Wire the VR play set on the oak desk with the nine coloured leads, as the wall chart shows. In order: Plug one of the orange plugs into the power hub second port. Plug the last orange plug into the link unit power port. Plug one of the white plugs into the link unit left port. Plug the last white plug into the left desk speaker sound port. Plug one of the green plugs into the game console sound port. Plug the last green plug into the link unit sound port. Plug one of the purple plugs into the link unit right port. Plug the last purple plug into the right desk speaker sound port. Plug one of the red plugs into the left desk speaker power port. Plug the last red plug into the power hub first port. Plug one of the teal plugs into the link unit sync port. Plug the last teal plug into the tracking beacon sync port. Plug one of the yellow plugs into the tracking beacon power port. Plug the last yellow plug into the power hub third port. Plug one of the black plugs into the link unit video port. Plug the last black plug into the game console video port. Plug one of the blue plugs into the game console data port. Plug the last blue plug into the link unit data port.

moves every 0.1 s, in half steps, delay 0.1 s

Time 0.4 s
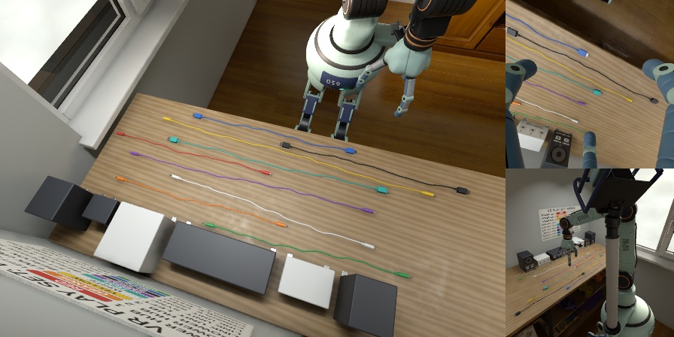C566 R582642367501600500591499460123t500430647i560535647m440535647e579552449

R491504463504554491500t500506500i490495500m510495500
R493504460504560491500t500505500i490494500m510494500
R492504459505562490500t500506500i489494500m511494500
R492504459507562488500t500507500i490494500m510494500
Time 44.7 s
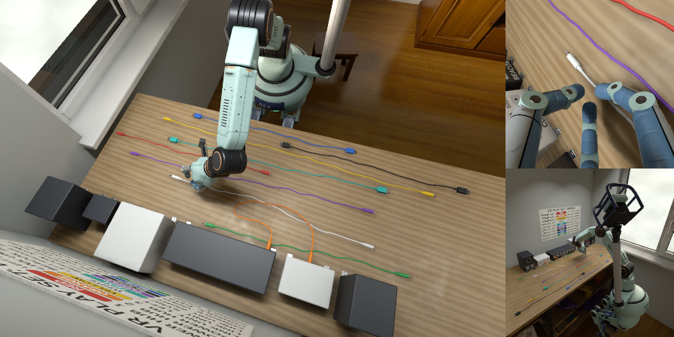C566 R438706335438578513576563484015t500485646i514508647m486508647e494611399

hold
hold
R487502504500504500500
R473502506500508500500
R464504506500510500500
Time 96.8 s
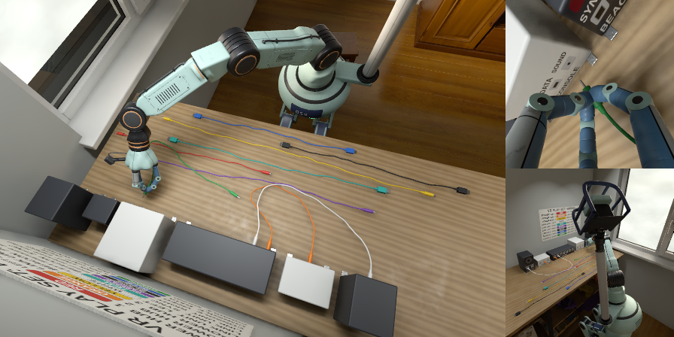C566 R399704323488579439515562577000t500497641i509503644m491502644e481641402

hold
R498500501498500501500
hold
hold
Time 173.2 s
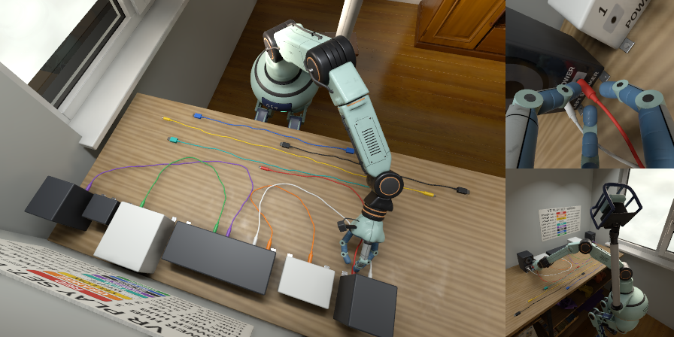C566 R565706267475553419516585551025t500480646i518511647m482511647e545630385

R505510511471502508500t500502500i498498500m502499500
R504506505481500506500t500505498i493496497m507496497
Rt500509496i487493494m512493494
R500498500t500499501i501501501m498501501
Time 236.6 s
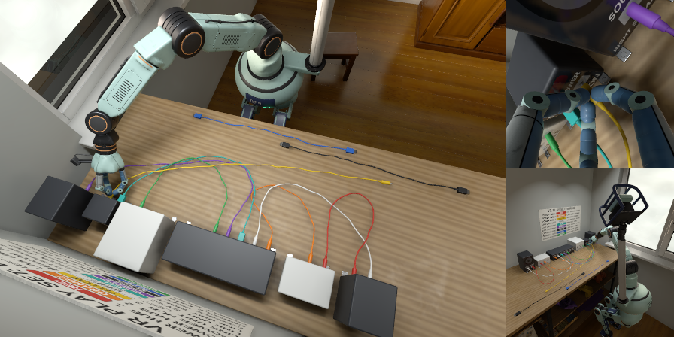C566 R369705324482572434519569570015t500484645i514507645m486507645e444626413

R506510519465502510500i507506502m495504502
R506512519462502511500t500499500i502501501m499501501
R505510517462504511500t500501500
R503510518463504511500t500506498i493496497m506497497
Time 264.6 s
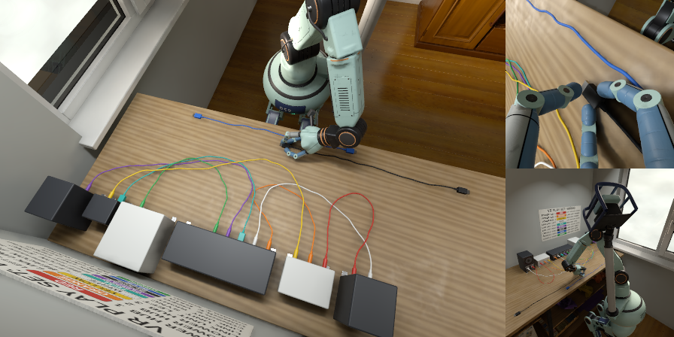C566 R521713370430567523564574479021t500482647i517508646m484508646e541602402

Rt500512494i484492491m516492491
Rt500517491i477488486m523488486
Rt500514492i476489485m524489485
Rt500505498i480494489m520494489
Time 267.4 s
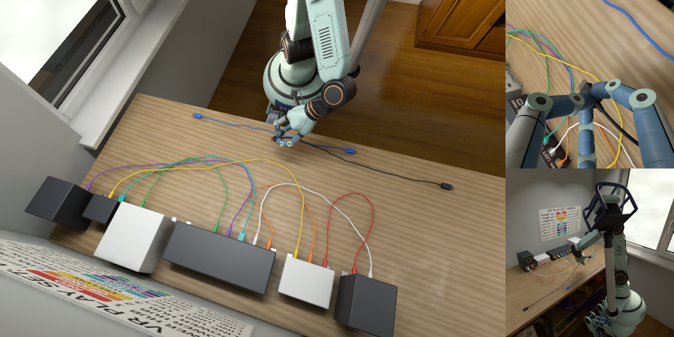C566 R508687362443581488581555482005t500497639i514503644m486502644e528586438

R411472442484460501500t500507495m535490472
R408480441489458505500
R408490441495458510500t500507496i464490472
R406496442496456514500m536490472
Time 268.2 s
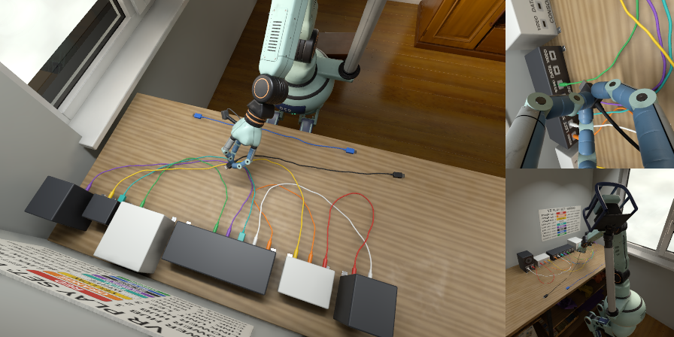C566 R470684336453573450570565528005t500497639i514503644m486502644e526588433

R425522451503460518500t500506497i464490471
R433524455502462514500
R440526457501464512500
R444528458500464515500t500505497i463490471
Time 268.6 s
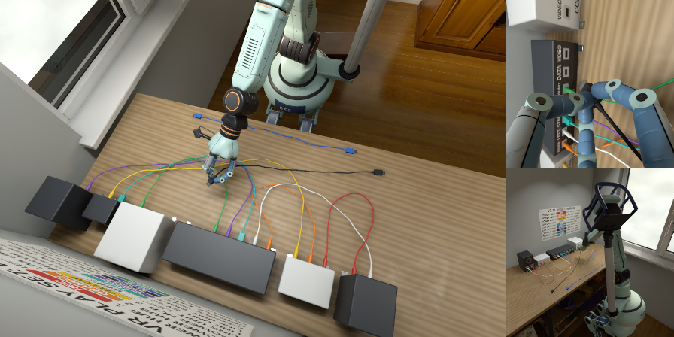C566 R456690326461569439552571548005t500497640i514503644m486502644e518593421

R448530457498464515500m537490470
R451536454497462518500
R455542453496464516500i463490470
R462544455497468511500t500505498
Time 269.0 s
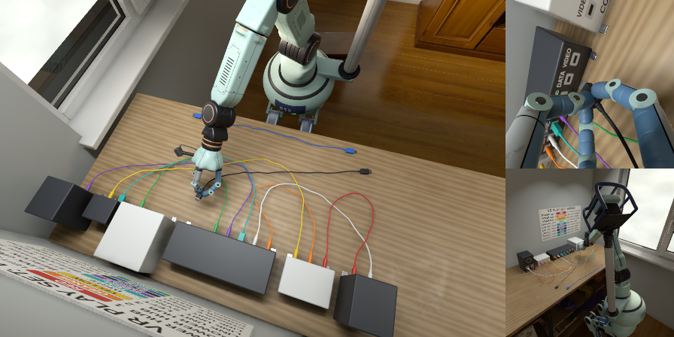C566 R446697316472565429528576559005t500497639i514503644m486502644e507601411

R471542458496476507500
R481538464497488505500t500504498
R488530472499496502500
R494516485
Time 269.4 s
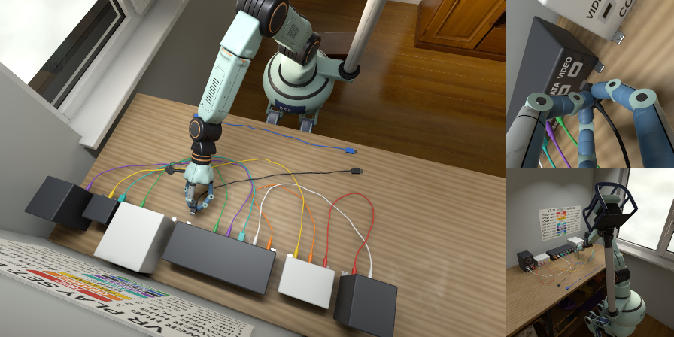C566 R442705309478563426518577560005t500497640i514503644m486502644e500608404

Rm537490469
R500500500
Ri462490469
R499500496
R496502487496500501500t500503498
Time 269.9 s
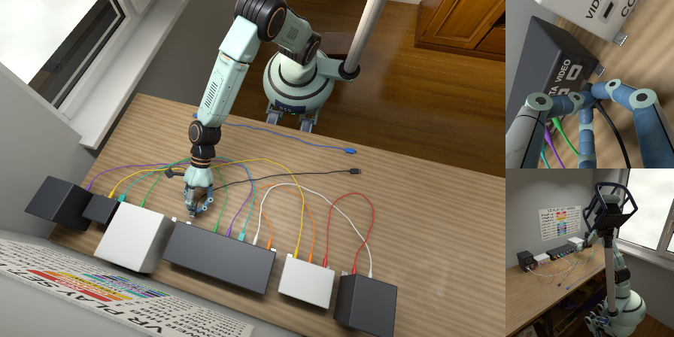C566 R442705308478563426518578560005t500497640i514503644m486502644e500609403

R494504479494500502500i463491470m537491469
R494504479t500503499
R495502483m537491470
R496500487
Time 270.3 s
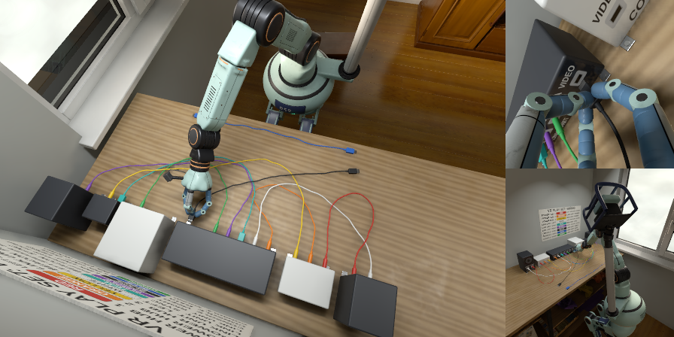C566 R440706304477561424518579558006t500496640i514503644m486502644e498612401

R497498488
R497500490t500503499
R498500492
Rt500502499m537492471
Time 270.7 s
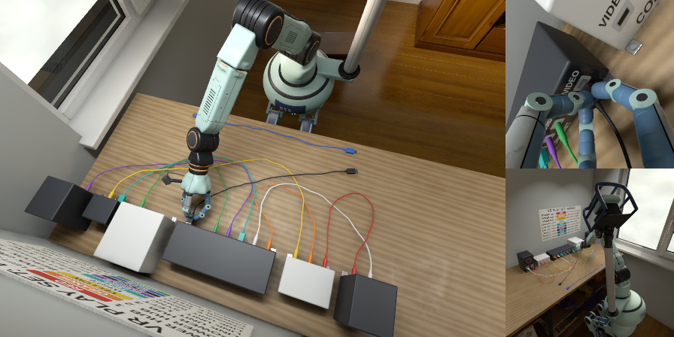C566 R440706302477561424518579558005t500496640i514503644m486503644e498612400

Ri463492471
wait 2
R498502492
R497502488t500501500
R498502486
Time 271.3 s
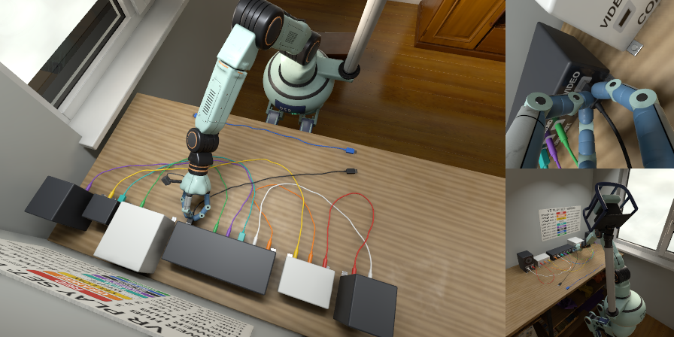C566 R440706301477561424518579558005t500497640i514503644m486503644e498613400

R497502484
R495502483m537492471
R494502481t500500501
hold
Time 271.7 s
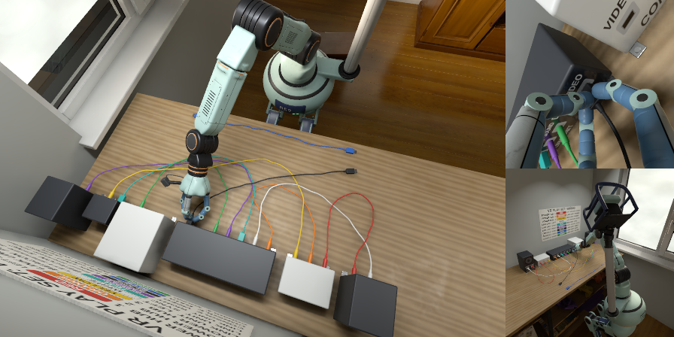C566 R439706300477561424518579558005t500497640i514504644m486503644e497614399

Rt500512491i469486476m532487476
hold
hold
R500502494t500505497i482492490m518493490
R501502498t500499501i499500500m501500500
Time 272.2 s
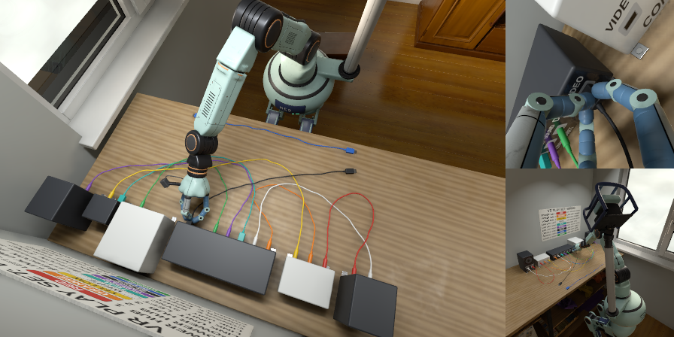C566 R439706300477561424518579558005t500498639i514503644m486503644e498614399

R502500499t500497501i501502500m498501500
R501498502t500495501i503502500m497502500
R502494506t500495501i502502500m497502500
R505490511500498500500
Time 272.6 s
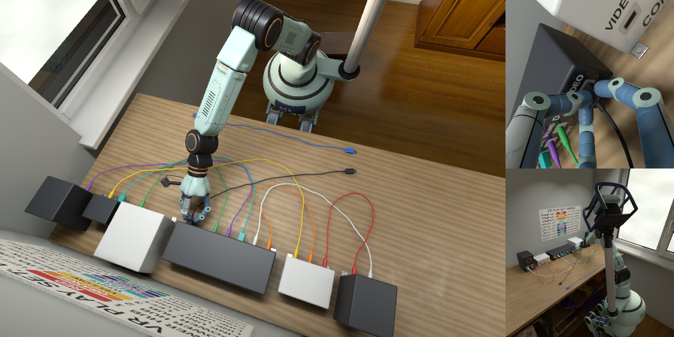C566 R440705301477561424518579558013t500493640i518505644m483505644e498613400

R514476525500496500500m500501500
R524462539500490500500
R546454551500474500500t500495502i500501500m500501500
R570458555502458501500t500491504i500503501m499503501
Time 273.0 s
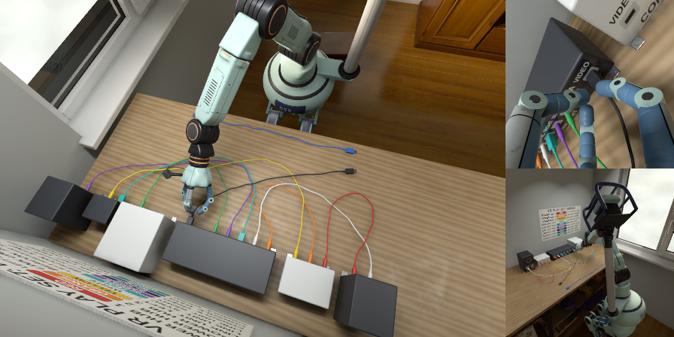C566 R445698308484561422512580559016t500490641i518506645m482506644e502606407

R595468554502446501500t500489505i501504502m498504502
R611480547502440499500t500491504i501504502m498504502
R620488540502438499500i501503501
R625494535502436501500t500497501m499502500
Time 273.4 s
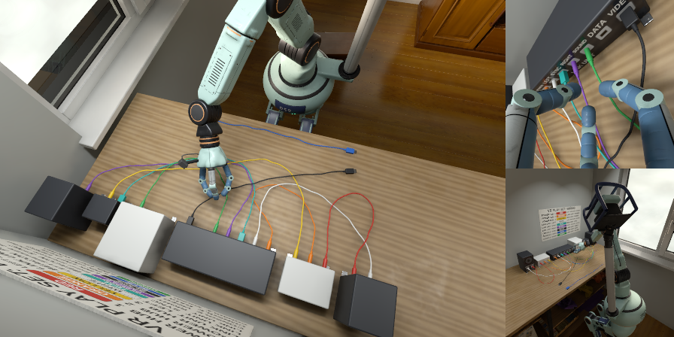C566 R469693319516562423485579560027t500479646i519510647m481510646e507599414

R626496532504436501500i501501500
R625498531504436499500m500501500
R625498531502436499500
R627498530502434499500
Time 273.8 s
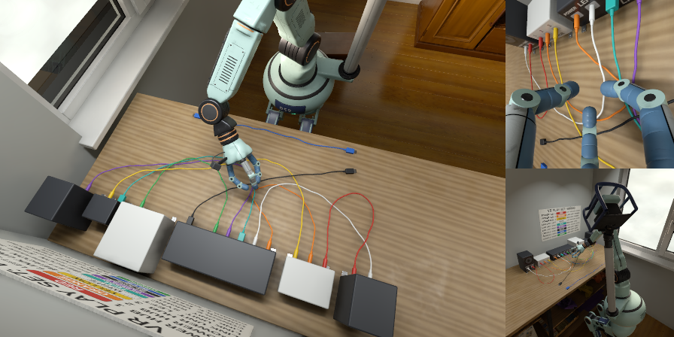C566 R497692326547564439459577549030t500478646i520511647m480511646e511597415

R627496530502436501500
R627498530502438501500
R629498529502436499500
R629500529504436499500
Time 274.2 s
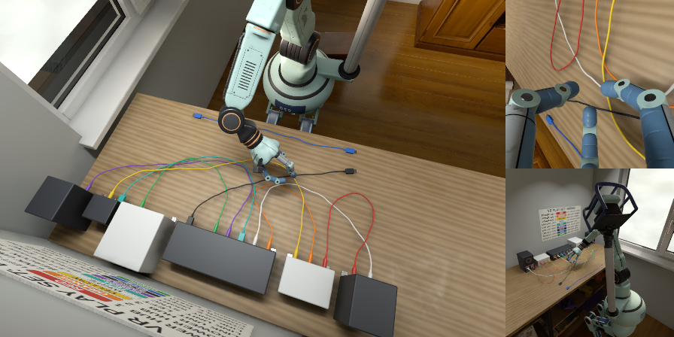C566 R525692333568565467440576526030t500478646i520511647m480511646e515597413

R627506528504436501500
R624514527502438501500
R613528524502446499500
R595544520502456499500
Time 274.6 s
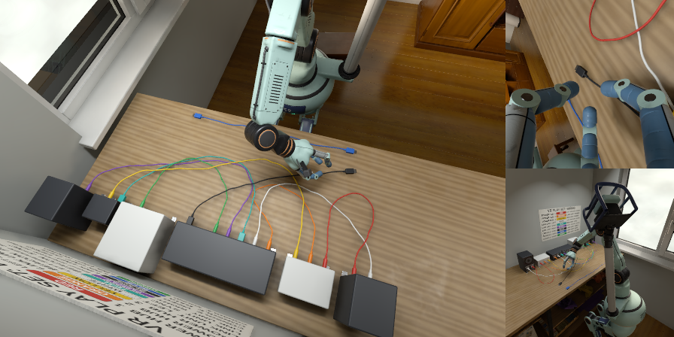C566 R551695340575567499433575500030t500478646i520511647m480511646e520600407

R564552513502474499500
R538552508499490498500
R516532504
R504512501500500500500
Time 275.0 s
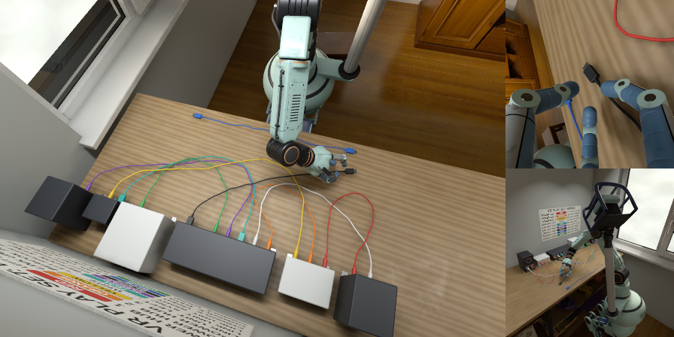C566 R560705342574566509434575493030t500478646i520511647m480511646e522604400

hold
hold
R513502502500504500500
R526504505500510500500
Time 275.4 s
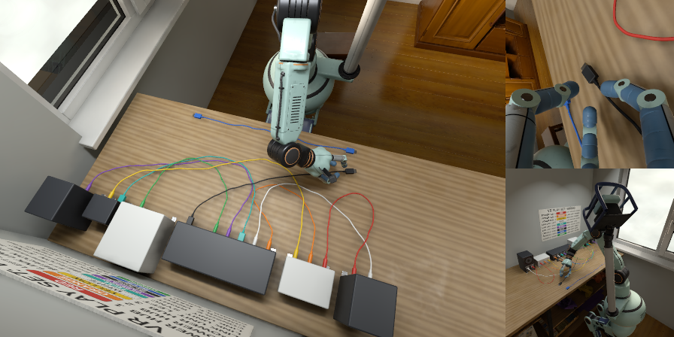C566 R561705342574566508434575493030t500478646i520511647m480511646e523604400

R533508507498512501500
R535514507499514502500
R535518507501512502500
R530520504500508500500
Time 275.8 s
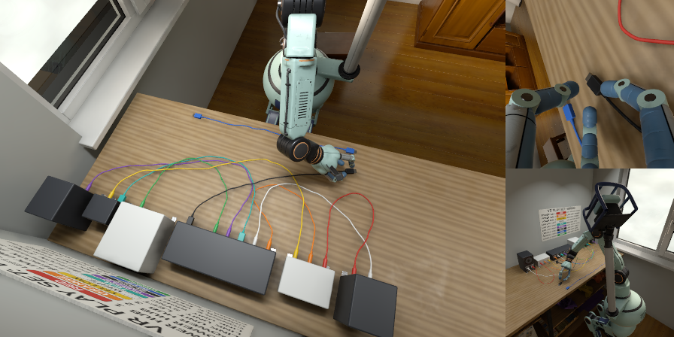C566 R569708343574567501433574499030t500478646i520511647m480511646e525603402

R521522502
R513522502500502500500
R506518500
R502514499
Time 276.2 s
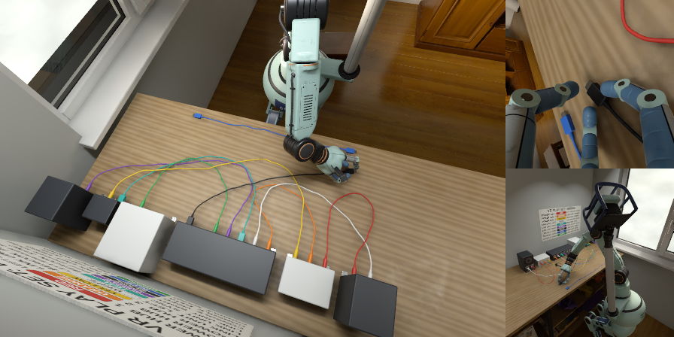C566 R572712344574567500433574500030t500478646i520511647m480511646e526604400

R500508500
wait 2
R500502500
R500504500t500505500i496499500m504498500
hold
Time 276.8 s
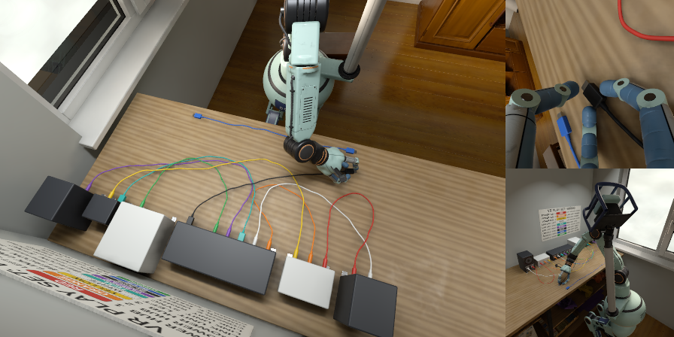C566 R572713344574567499433574500027t500479647i520510646m481510646e526605399

Rt500505500i496499500
R502502499t500501500i499501500m501501500
Rt500505498i492497497m507497497
Rt500511494i484493492m516492492
Rt500516491i478489487m522488487
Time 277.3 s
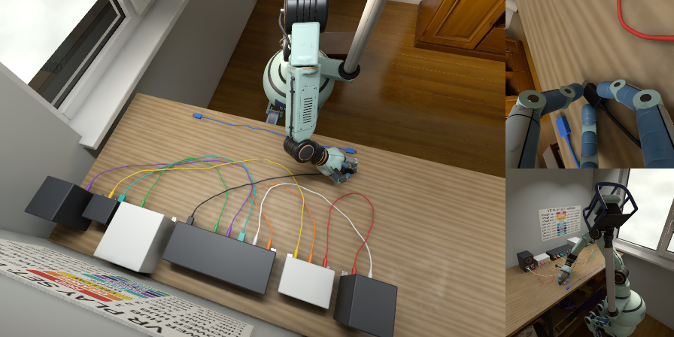C566 R572714343574567499433574500017t500485645i516507646m484508646e526605399

Ri480491488m520491488
Rt500504498i481494490m519494490
Rt500497502i487499494m513499494
hold
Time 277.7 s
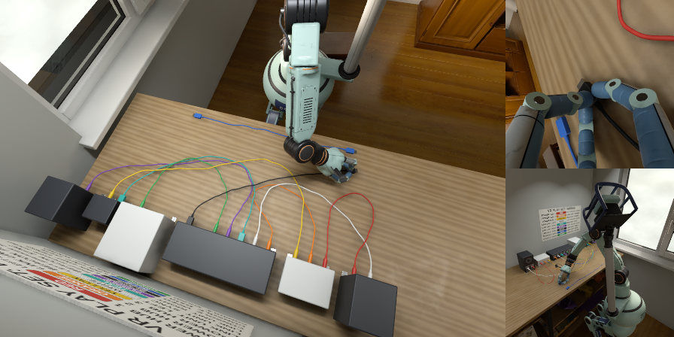C566 R573714343574567499433574500007t500495640i515503644m485502645e526605399

R500496500
R500492500t500502499i483497491m517497491
R500492500t500511493i473491482m527491482
R500492500t500515489i468488475m532488475
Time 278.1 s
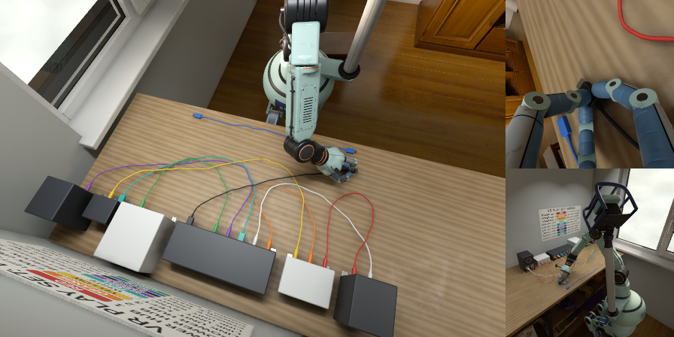C566 R573713343574567499433574500008t500494641i515503644m485503644e526604399

R500488500t500514491i468488475m533488475
R500484500t500511493i467488475
R500480500m533488475
R500478500t500509494m533488474
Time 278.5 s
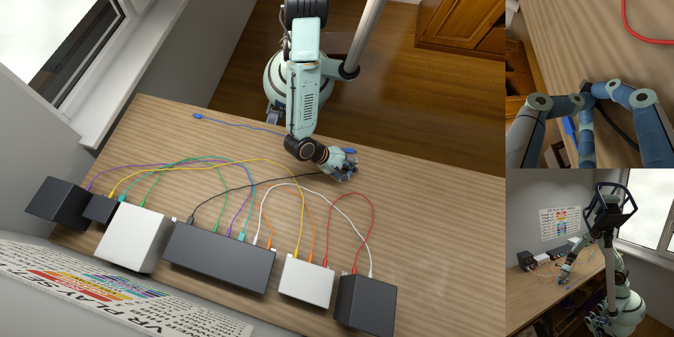C566 R573710344574567499433574500005t500498639i514502644m486502644e527603402

R500476500
R500478500i467489475
R500488500
R500496500
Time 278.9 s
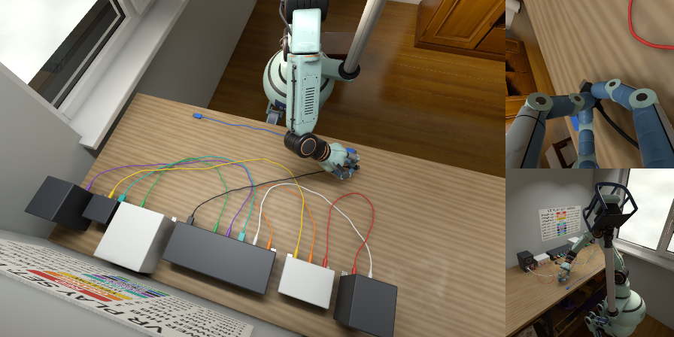C566 R572705343574567499433574500005t500498639i514502644m486502644e527601404

hold
hold
R496476499
R487450499500502500500m534489474
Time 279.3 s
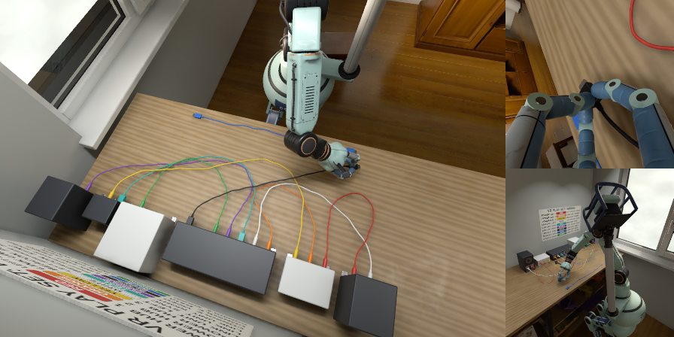C566 R572703343574567499433574500005t500498639i514502644m486502644e527600405

R473432500500512500500t500509495i466490474
R455426496499524498500
R432426495498532499500
R415432493498536499500
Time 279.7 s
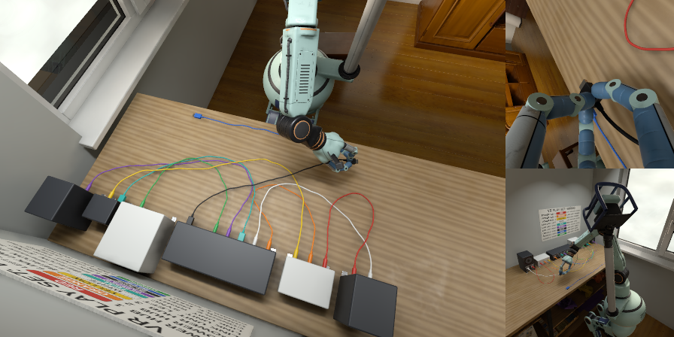C566 R563688342574566487434575510005t500498639i514503644m486503644e525593418

R404442492499538498500
R399454489499536498500t500508495m535490473
R395464489500536500500
R391470490500538500500
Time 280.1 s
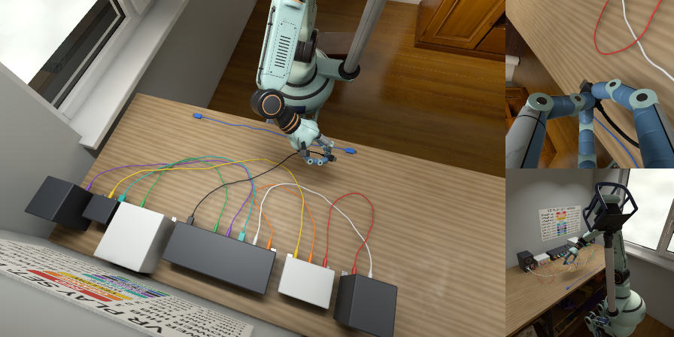C566 R540677340568565467441576527005t500498639i514503644m486503644e525589429

R391476490498538499500
R390482488498538499500
R390486488500538500500t500507495i465490473
R388490488500538500500
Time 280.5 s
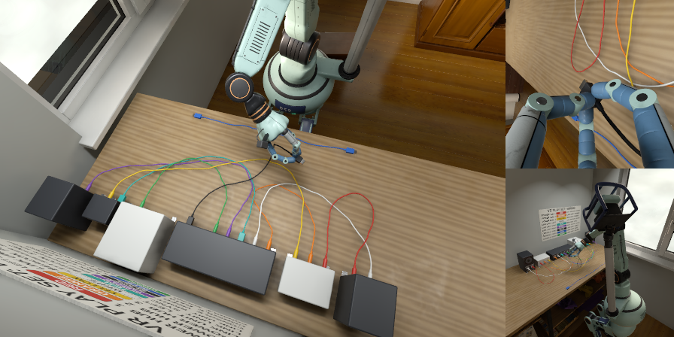C566 R516672337557564448452577542005t500498639i514503644m486503644e524588431

R388496486498538501500t500507496m535489472
R388502486498538501500
R386506487500538500500t500506496
R388508488500538500500
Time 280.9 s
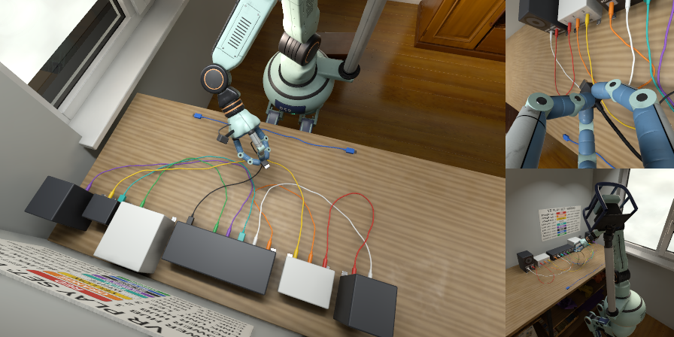C566 R492671335541563434465578553005t500498639i514503644m486503644e520590429

R388514488498540499500i464490472
R388518486498540499500
R388526486498540501500t500506497m536490472
R390530486500540500500m536490471
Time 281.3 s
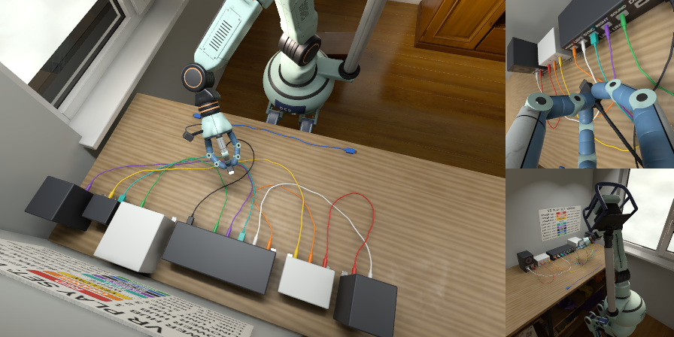C566 R467675332521562424483579559005t500498639i514503644m486503644e513592425

R394534485500538500500
R397540482498538501500
R398548479498540501500t500505497
R402554476500540500500i464490471
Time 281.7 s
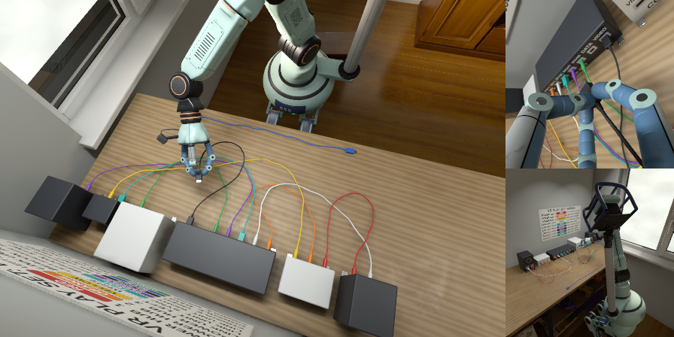C566 R444683328500561421501579561005t500498639i514503644m486503644e504598419

R408562470500540500500
R419568465498538501500
R437568462498528501500m537490470
R453564459500518500500
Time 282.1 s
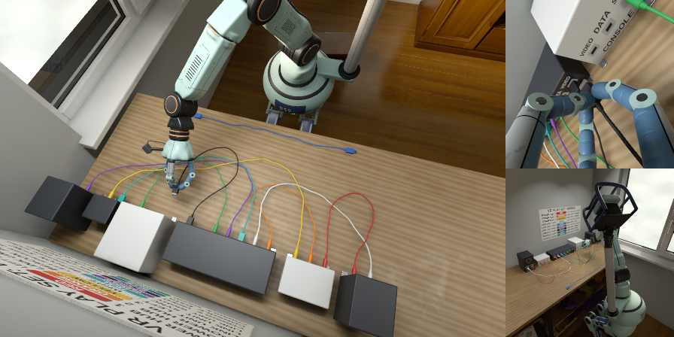C566 R426696321481560423516580558005t500498639i514503644m486503644e494607411

R469556463t500504498i463490471
R482544468
R493526481
hold
